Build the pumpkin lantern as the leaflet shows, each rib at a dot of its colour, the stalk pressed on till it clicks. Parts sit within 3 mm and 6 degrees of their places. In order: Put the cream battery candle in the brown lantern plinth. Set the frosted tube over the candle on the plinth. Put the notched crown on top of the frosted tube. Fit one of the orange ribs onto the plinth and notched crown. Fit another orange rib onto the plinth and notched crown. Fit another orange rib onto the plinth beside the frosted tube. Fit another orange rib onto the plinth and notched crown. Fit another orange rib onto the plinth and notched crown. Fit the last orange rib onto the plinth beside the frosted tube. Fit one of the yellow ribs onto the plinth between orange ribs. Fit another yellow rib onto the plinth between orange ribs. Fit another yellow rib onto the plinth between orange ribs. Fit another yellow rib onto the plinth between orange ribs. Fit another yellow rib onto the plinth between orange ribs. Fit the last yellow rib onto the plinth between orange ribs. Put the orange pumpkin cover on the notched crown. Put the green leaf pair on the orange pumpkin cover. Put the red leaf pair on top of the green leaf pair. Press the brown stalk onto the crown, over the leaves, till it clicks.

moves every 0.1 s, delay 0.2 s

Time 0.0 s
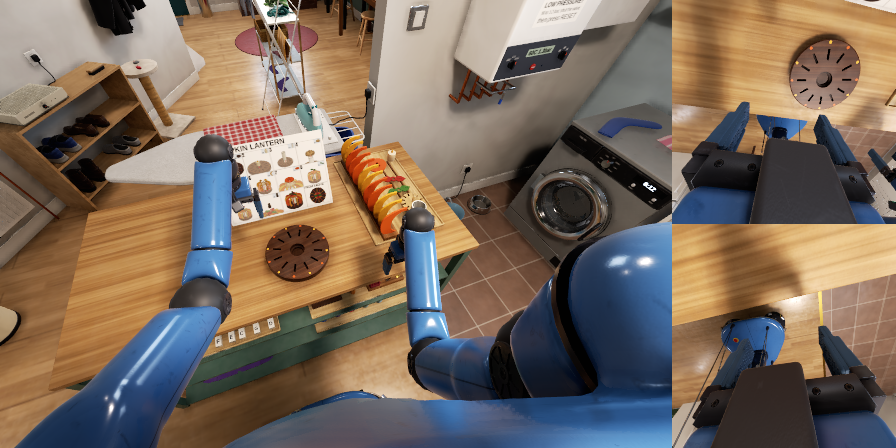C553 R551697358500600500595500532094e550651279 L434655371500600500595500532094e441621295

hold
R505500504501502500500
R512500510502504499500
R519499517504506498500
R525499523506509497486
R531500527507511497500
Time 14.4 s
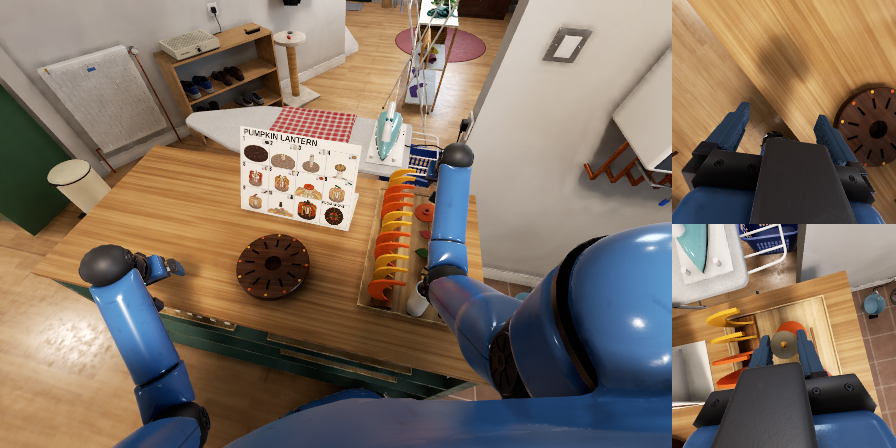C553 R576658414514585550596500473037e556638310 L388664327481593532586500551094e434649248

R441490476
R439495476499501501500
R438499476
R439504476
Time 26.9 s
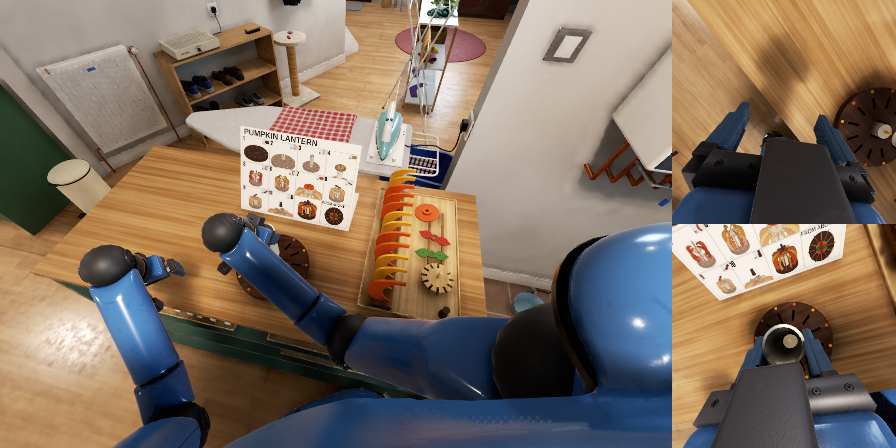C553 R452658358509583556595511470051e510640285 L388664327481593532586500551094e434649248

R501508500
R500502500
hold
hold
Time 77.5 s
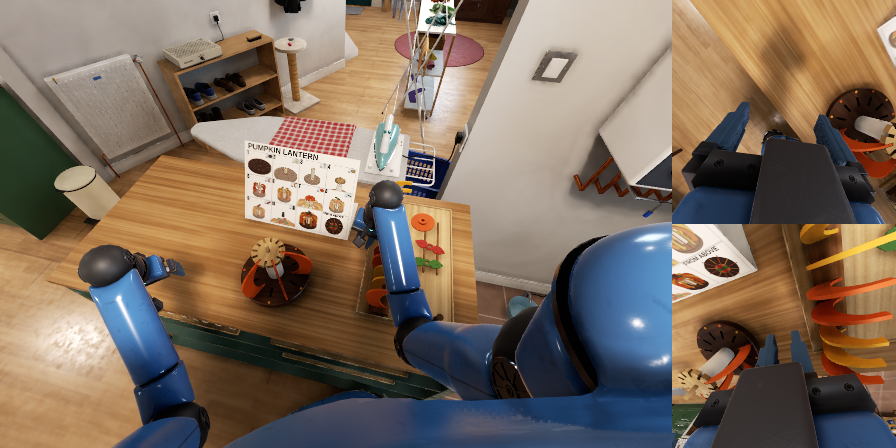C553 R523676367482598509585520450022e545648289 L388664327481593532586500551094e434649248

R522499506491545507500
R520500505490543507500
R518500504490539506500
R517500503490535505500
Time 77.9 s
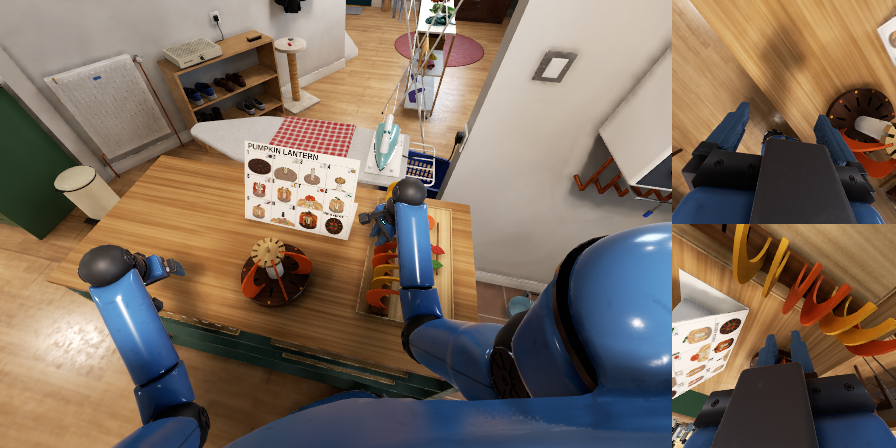C553 R532676370477597509531516406022e549648290 L388664327481593532586500551094e434649248

R514500502491530504500
R511501501492523503500
R507502500494515502500
R503505500
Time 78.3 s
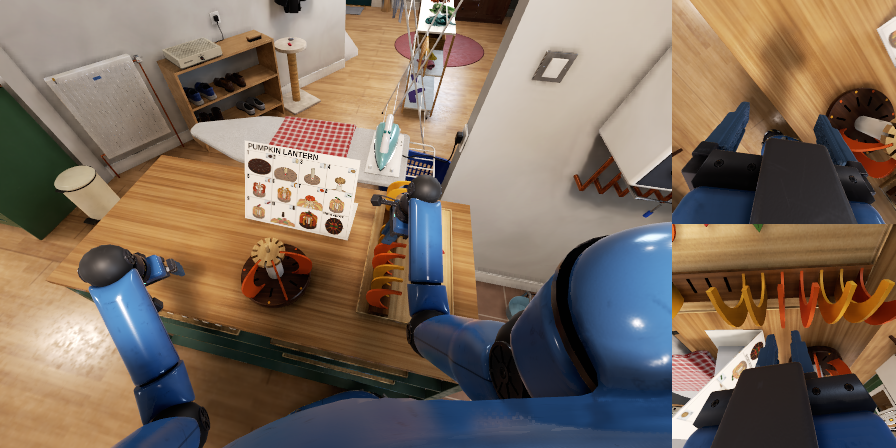C553 R539676371475597506485502401022e551647292 L388664327481593532586500551094e434649248

R501505500
R500503500
hold
hold
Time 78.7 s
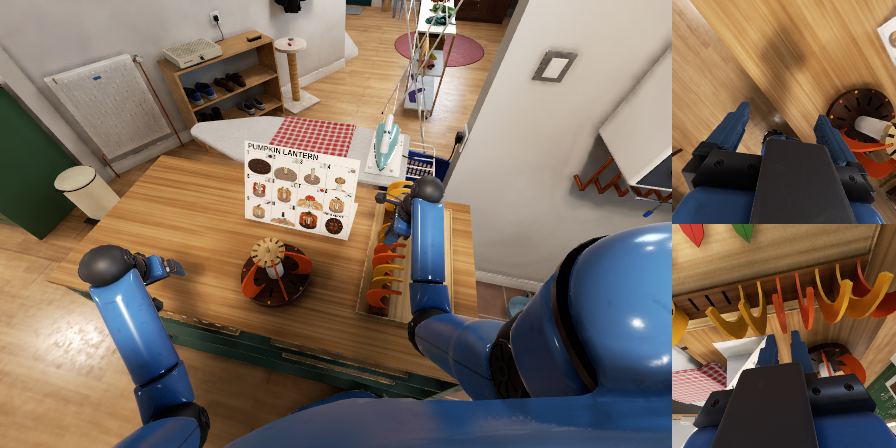C553 R540678371474596505479500402022e551647292 L388664327481593532586500551094e434649248

R500500500
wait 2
R500506499
R499513498
R499521499
R500526500
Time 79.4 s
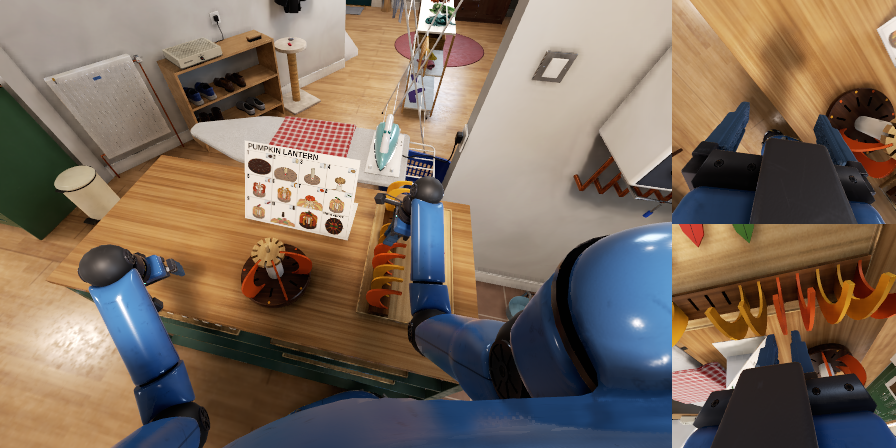C553 R540680371474597505480500402022e551648291 L388664327481593532586500551094e434649248

R501527499
R501524499
R501517500
R501509500
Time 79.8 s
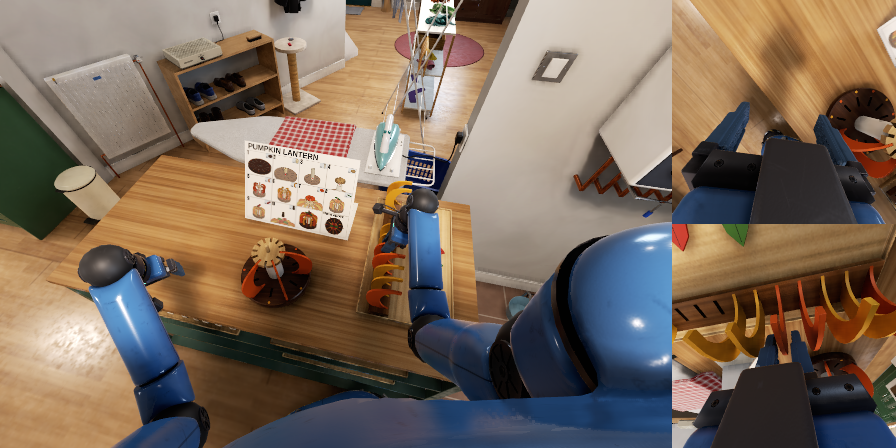C553 R539691371474596505480500402022e551648289 L388664327481593532586500551094e434649248

R500503499
R500501499
R500500500
R500500500500501500478
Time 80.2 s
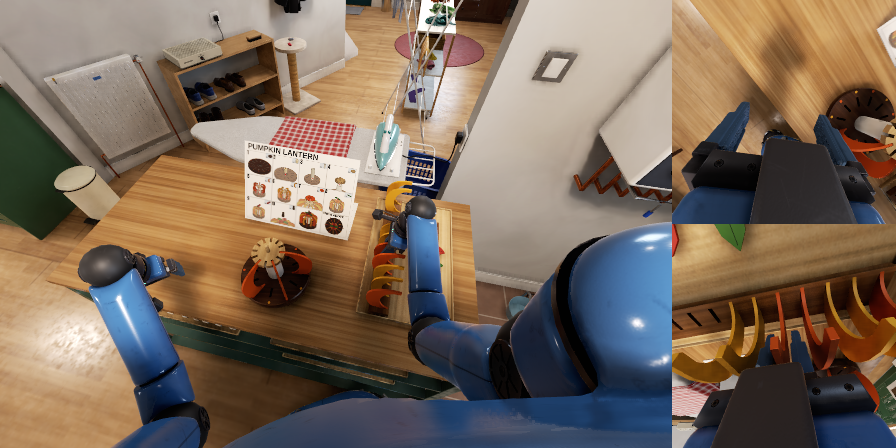C553 R540695371474596505480500402022e551649288 L388664327481593532586500551094e434649248

hold
hold
R500499500
hold
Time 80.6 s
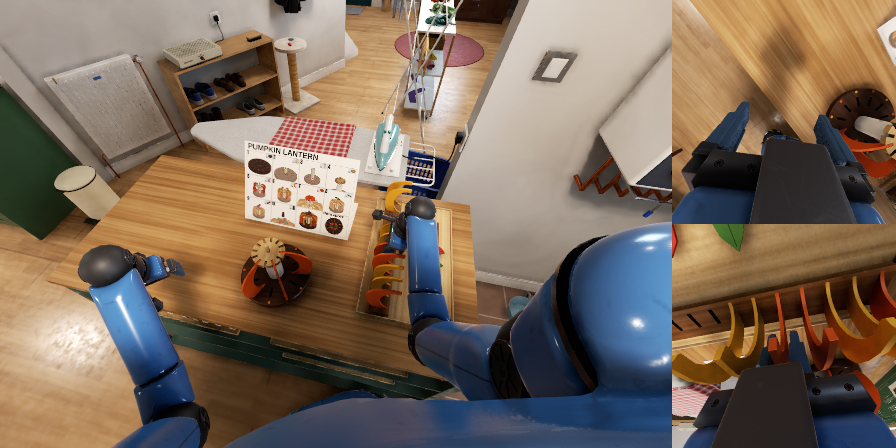C553 R540695371474597505479500402011e551649288 L388664327481593532586500551094e434649248

hold
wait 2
R500496500
R500492500
R500488500
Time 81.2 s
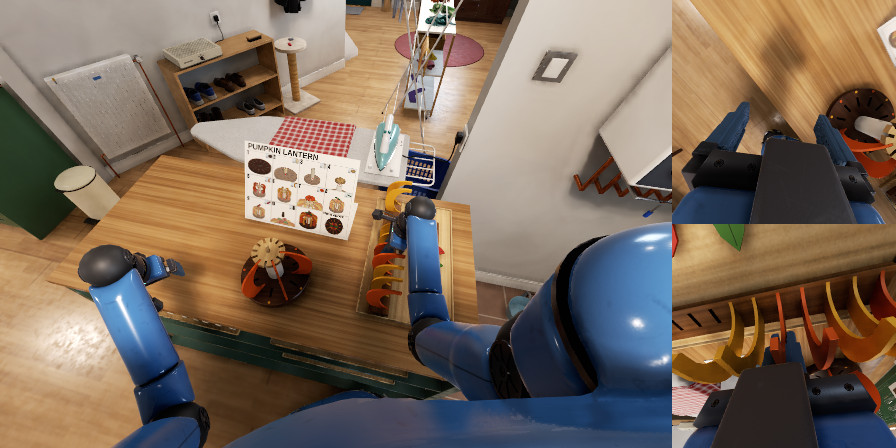C553 R540694371474597505479500402010e551649288 L388664327481593532586500551094e434649248

R500485499
R500482500
R499480500500498500500
R495481499502492499500
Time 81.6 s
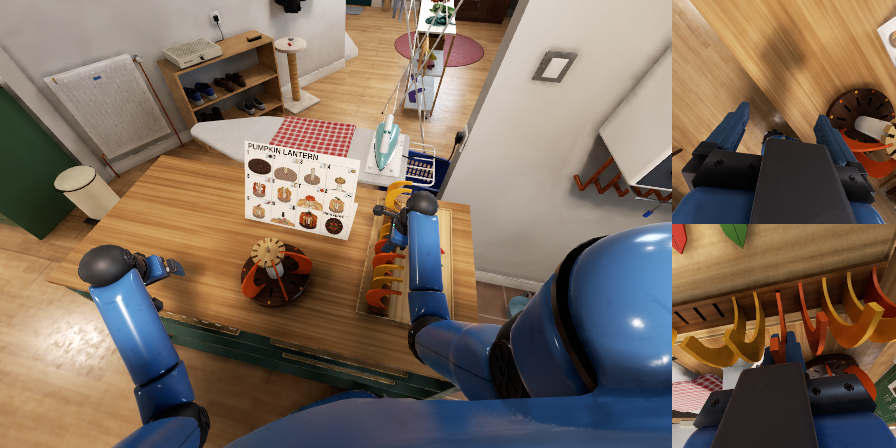C553 R540688371474597506479500402010e551648289 L388664327481593532586500551094e434649248

R490483498503485499500
R485485498505478499500
R481487498507472498500
R478490498509467498500
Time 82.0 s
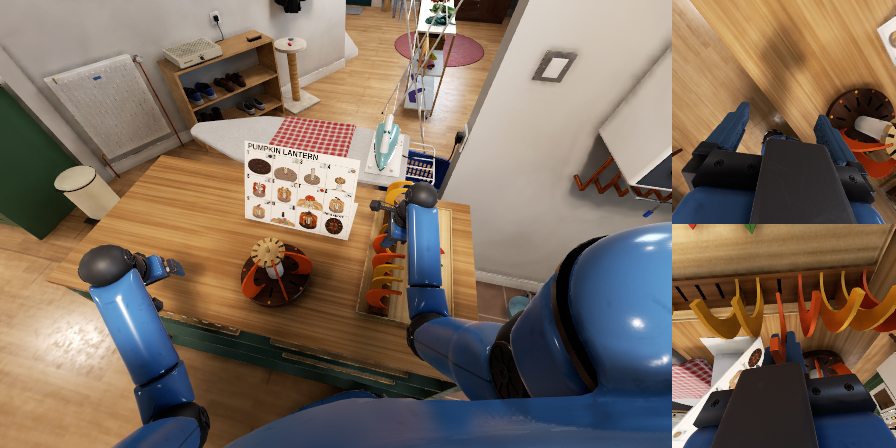C553 R535680370475597505501505400010e550648291 L388664327481593532586500551094e434649248

R475491499510463497500
R473492500511460497500
R472493501511457497500
R471495502512455496500
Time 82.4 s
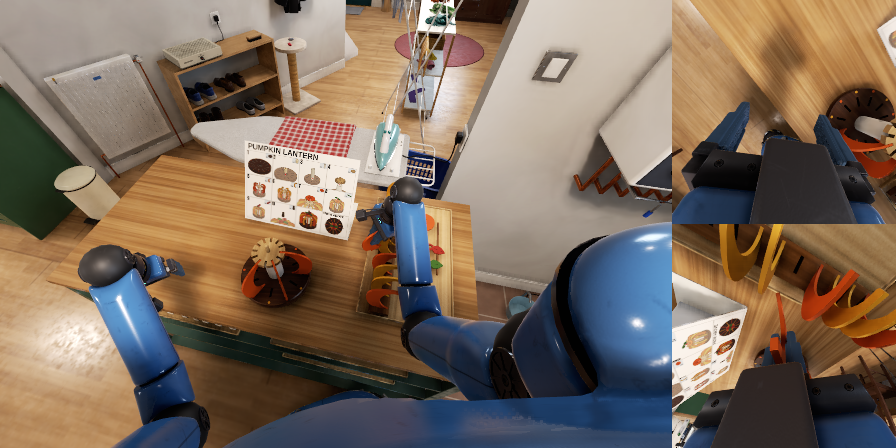C553 R525676370476597506554518418010e546647292 L388664327481593532586500551094e434649248

R469496503513455495500
R468496504513455495500
R468496504512454495500
R467497504512454494500
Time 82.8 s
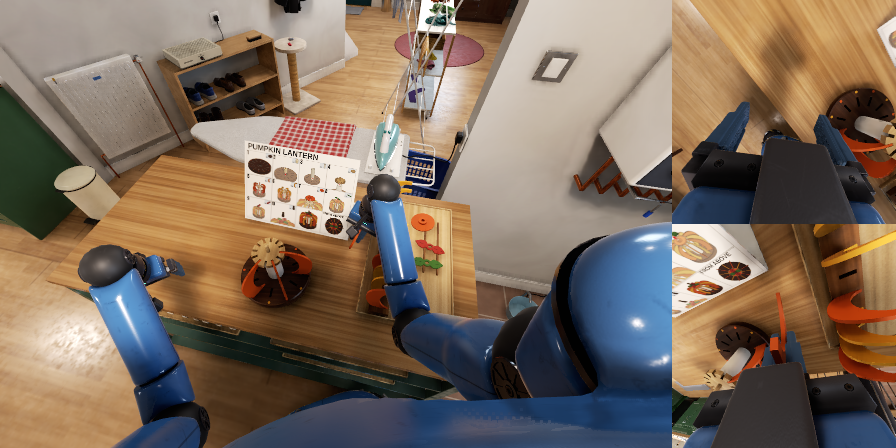C553 R511674371478597509594524476010e542646293 L388664327481593532586500551094e434649248

R467498505512454494500
R467499506512454494500
R466499506511454493500
R466499505511454493500
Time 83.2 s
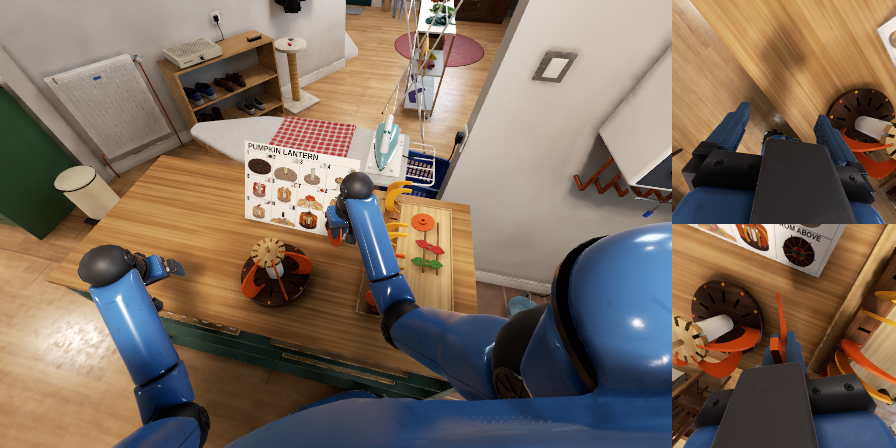C553 R496674373480597511587513547010e536644296 L388664327481593532586500551094e434649248

R467500505511454493500
R467500506511454492500
R467500506511454492500
R467501505510454492500
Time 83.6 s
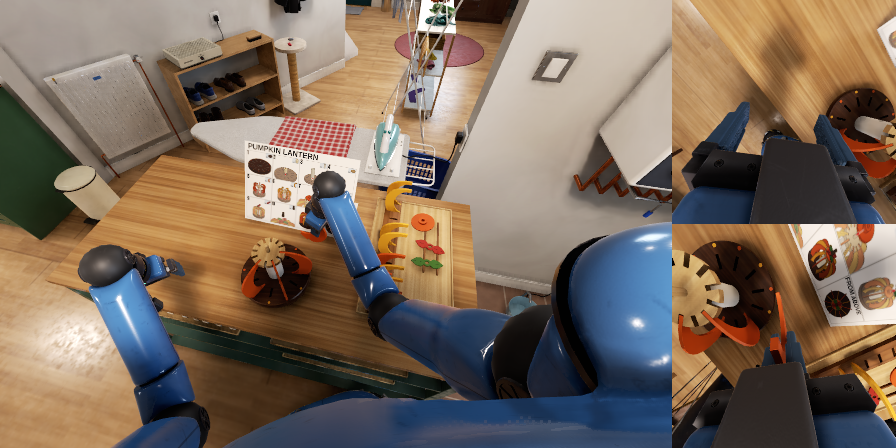C553 R481674375482597514536493593010e528641300 L388664327481593532586500551094e434649248

R467501505510454491500
R468501505510454491500
R469502505509454491500
R470503504509454490500
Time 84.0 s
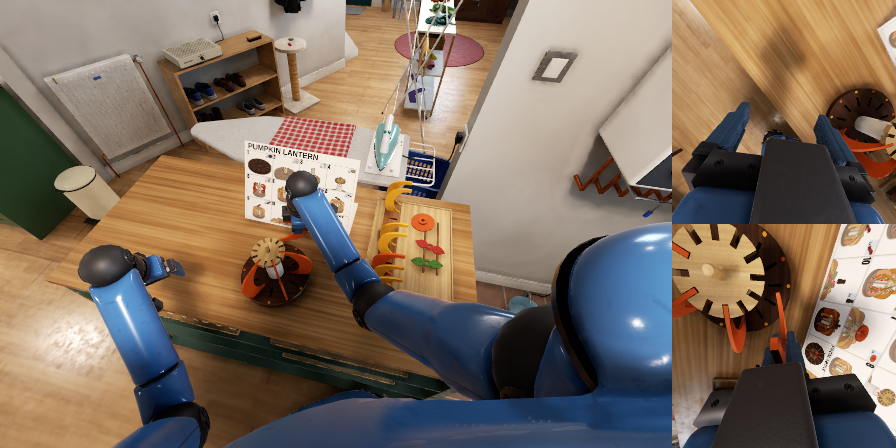C553 R466675377484597517465478591010e520636303 L388664327481593532586500551094e434649248

R471503504509455490500
R472503503508455490500
R474504503508456490500
R476505503508458491500
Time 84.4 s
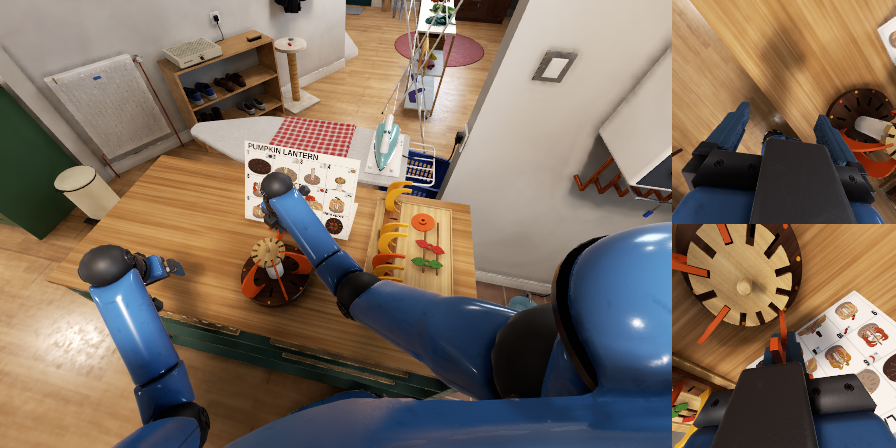C553 R453676379486597519412479543010e511631306 L388664327481593532586500551094e434649248

R478506502507460491500
R481506501506464491500
R483507501505469492500
R486509501504475494500
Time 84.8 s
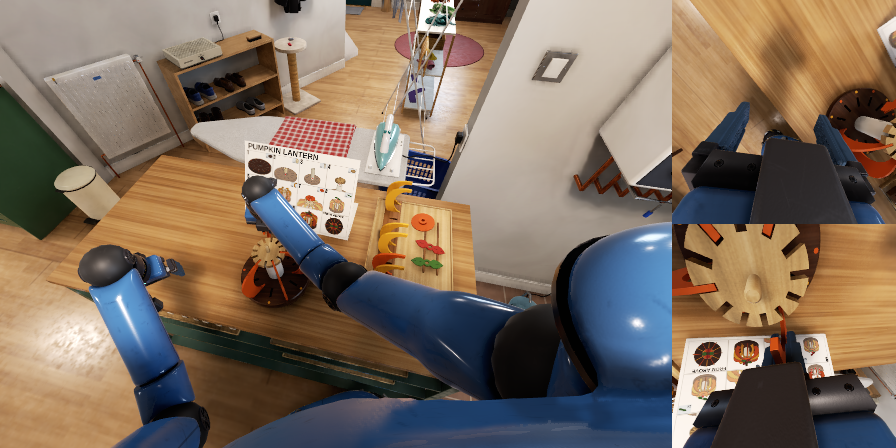C553 R443679379488597522402492483010e505625308 L388664327481593532586500551094e434649248

R490510500503481495500
R495511500501489498500
R499512499500497500500
R501510500
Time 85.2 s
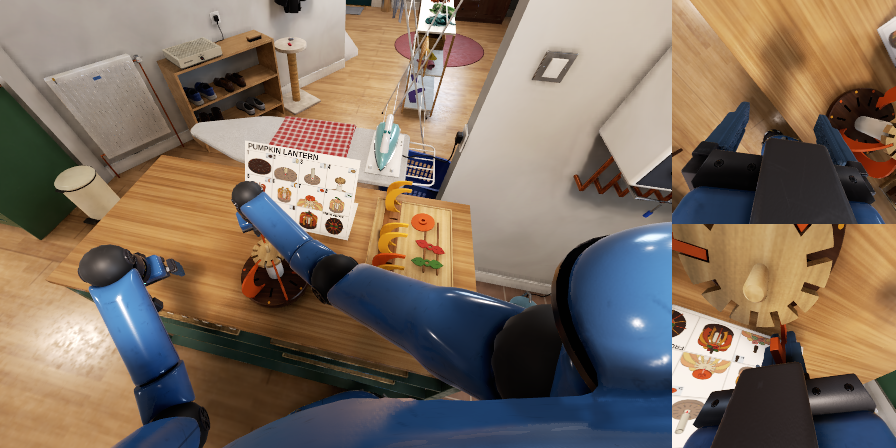C553 R438684380489597522411500454010e501621309 L388664327481593532586500551094e434649248

R501507500
hold
hold
R500500500
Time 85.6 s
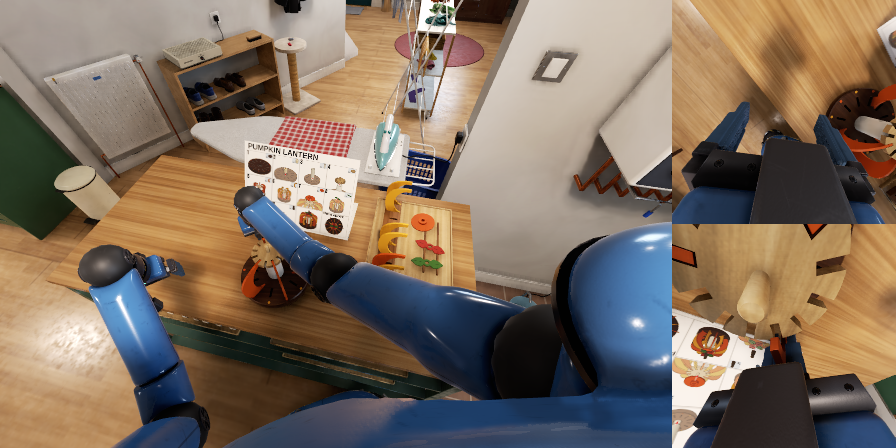C553 R439687380488597522411500455010e501621310 L388664327481593532586500551094e434649248

hold
hold
R500502499500499500500
R499505499
R499506499
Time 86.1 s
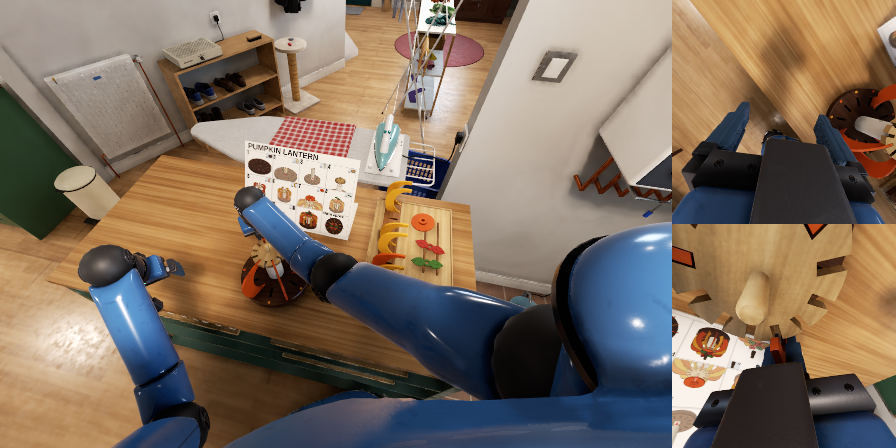C553 R439688380488597522411500455010e501621310 L388664327481593532586500551094e434649248

R500506499
R500510499501500500500
R501512500
R500508500
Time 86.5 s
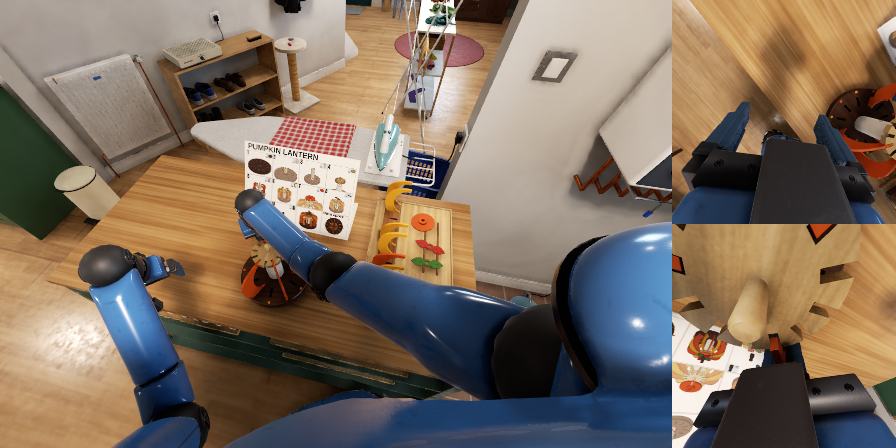C553 R438691379488597523411500454010e501620310 L388664327481593532586500551094e434649248

R500502500
hold
hold
R500502500499500500512
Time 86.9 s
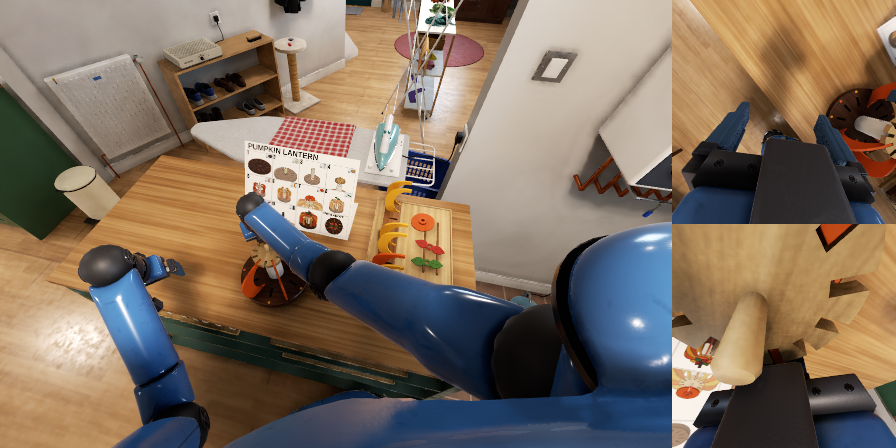C552 R438693380488597523411500454010e500620310 L388664327481593532586500551094e434649249

hold
hold
hold
hold
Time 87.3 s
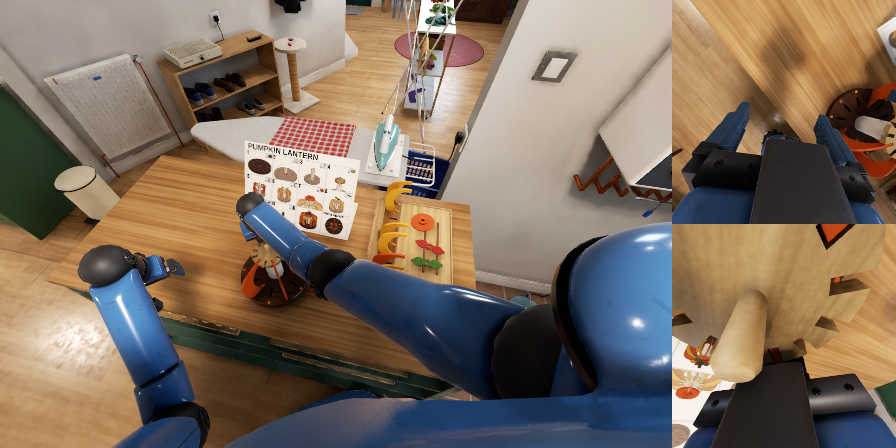C552 R438693379488597523411500454020e500619311 L388664327481593532586500551094e434649248

hold
R501496499
R501491499
R500486500
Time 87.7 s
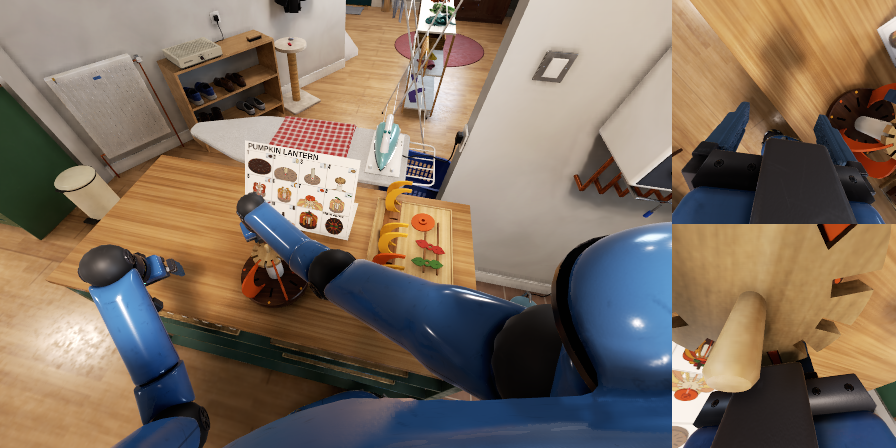C553 R438693379488597522411500454022e500620310 L388664327481593532586500551094e434649248

R500481500
R500475500
R500471500
R505471499500504500500
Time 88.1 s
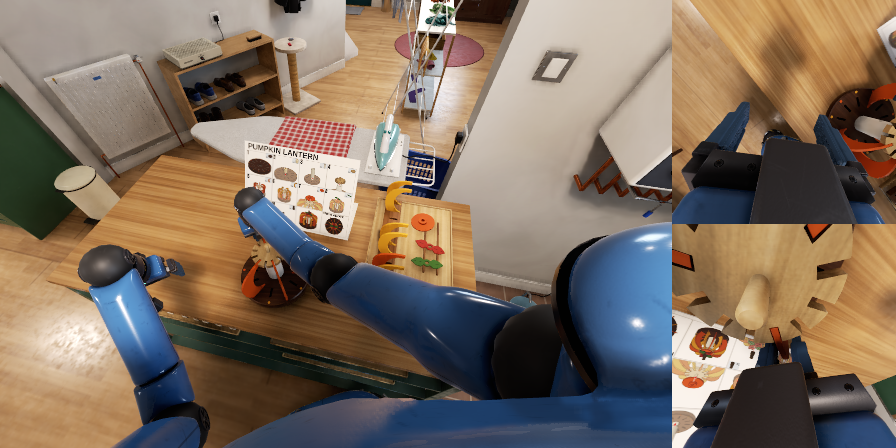C553 R438685379488597523411500454022e501622309 L388664327481593532586500551094e434649248

R515474496499510502500
R527479494497518503503
R537485492496524504500
R546491490495529505500 L501499500
